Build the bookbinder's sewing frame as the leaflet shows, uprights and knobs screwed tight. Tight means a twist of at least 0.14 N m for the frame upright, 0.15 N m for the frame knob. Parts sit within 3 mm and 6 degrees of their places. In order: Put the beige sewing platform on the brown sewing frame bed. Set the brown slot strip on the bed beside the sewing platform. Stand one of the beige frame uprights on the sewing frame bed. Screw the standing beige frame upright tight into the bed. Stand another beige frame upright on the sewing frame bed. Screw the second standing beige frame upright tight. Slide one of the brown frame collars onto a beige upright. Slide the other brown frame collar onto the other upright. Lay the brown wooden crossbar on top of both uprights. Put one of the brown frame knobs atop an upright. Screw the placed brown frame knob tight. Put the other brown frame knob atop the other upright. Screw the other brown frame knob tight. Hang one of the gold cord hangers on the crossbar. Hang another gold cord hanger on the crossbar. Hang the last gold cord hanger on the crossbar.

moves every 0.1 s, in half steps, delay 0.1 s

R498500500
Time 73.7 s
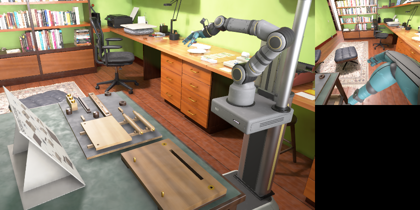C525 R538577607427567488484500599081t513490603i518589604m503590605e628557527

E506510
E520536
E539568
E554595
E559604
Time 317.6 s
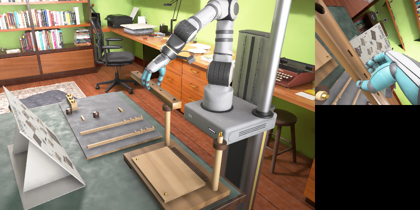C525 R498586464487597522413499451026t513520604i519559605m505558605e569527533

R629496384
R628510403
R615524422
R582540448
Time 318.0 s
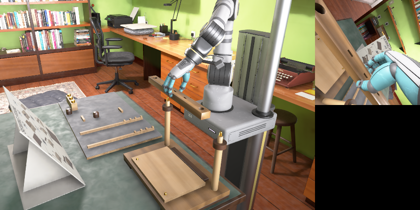C525 R518586447487597522413499451026t513520604i519559605m505558605e567526525

R547548473t501528490i499485496
R517540490
R503524497
R500510500
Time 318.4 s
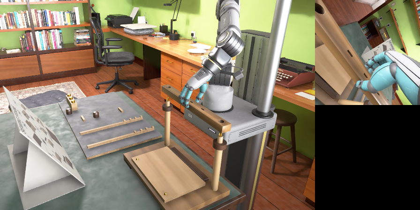C525 R526593442487597521413499451026t513520604i520559605m505558605e567526521

hold
hold
Rt502527490i499487496m499487495
hold
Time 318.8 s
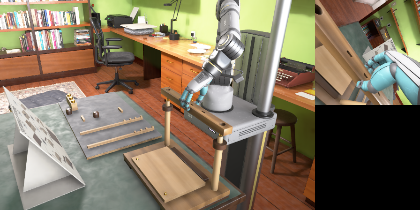C525 R526594442487597521413499451026t512520604i520558605m505558605e567526521

hold
hold
hold
R497498503
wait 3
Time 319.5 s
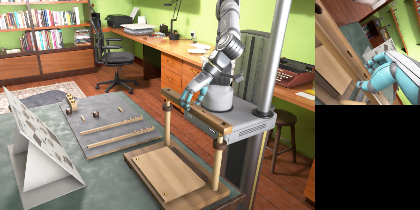C525 R526594442487597521413499451026t512520604i520558605m505558605e567526522

R497500501
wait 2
R497498501497500501500
R497498501
R497500501
R497504501498500499500
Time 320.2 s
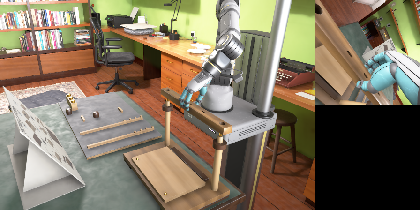C525 R526594442487597520413498451026t512520604i520558605m505558605e567526522

R497510501
R497514501
R497516501t503527490
R497518501
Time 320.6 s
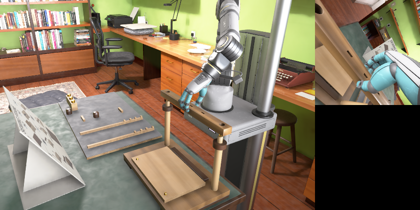C525 R526596442487597520413498451026t512520604i520558605m505558605e567526521

R497516501
R497516501
R497514501
R499512502
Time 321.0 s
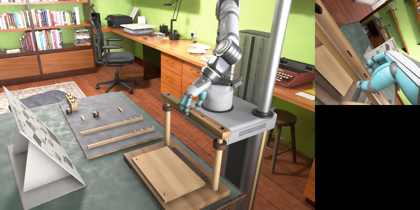C525 R526598442487597520413498451026t512520604i520558605m505558605e567526521

R499512502
R499516502
R498522499
R497526501
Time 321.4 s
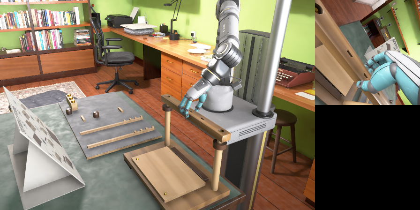C525 R526601442487597520413498451026t512520604i520558605m505558605e567526520

R497522501
hold
hold
hold
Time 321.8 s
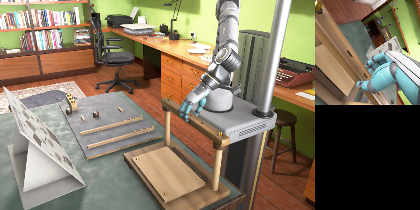C525 R526604442487597520413498451026t512520604i520558605m505558605e566526519

hold
Rt502515496i499493498m500493498
Rt500499500i500499500m500499500
R498498499i500501500m500501500
R498492499
R497470501t500501500i500501500m500501500
R494446504t500499500i500502500m500502500
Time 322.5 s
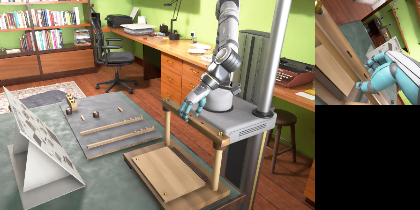C525 R526603442487597520413498451030t512517605i521560605m505560605e566526519

R464430522498502499500t500493500i500507500m500508500
R431430542498504499500t500492500i500508500
R396448568496506498500t500494500i500505500m500505500e501502553
R376470590496506498500t500498500
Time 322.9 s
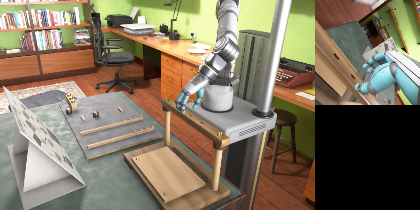C525 R520594445487597519412498452043t512511605i521567606m505567605e567526525

R368490608495508496500
R370504622495508496500m501500500
R379512632495510498500
R386518640495510498500
